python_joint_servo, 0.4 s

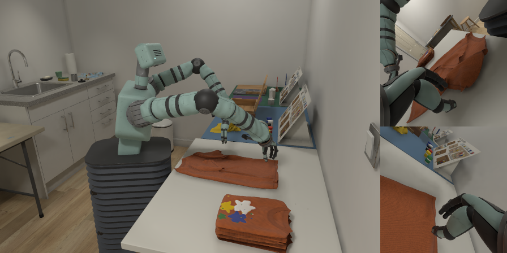R joints 113 61 -130 81 -29 18 135, 645 -250 78, 5 4 -100, 81 58 7, 28, tips 12 19 104, 18 60 106, 3 59 105. L joints 123 35 -134 91 13 40 56, 483 -2 70, -2 -13 -99, 21 97 -13, 32, tips 13 -17 105, 17 -62 106, 3 -62 105. Torso joints 191. Base. Camera 197 -1399 690, 7 93 -35, 100 -9 -3
right.servo_j([1.977, 1.067, -2.270, 1.409, -0.503, 0.313, 2.358])
right.gripper.move(0.028)
right.move_thumb(0.012, 0.019, 0.104)
right.move_index(0.018, 0.060, 0.106)
right.move_middle(0.003, 0.059, 0.105)
left.servo_j([2.152, 0.615, -2.337, 1.588, 0.235, 0.691, 0.979])
left.gripper.move(0.032)
left.move_thumb(0.013, -0.017, 0.105)
left.move_index(0.017, -0.062, 0.106)
left.move_middle(0.003, -0.062, 0.105)
torso.move(0.191)
base.move(0.000, 0.000, 0.000)

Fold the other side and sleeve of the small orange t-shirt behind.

right.servo_j([1.902, 0.916, -2.172, 1.208, -0.504, 0.434, 2.273])
right.move_thumb(0.013, 0.019, 0.104)
left.servo_j([2.159, 0.548, -2.343, 1.528, 0.093, 0.818, 0.931])
left.move_index(0.017, -0.062, 0.105)
left.move_middle(0.003, -0.062, 0.106)
torso.move(0.189)
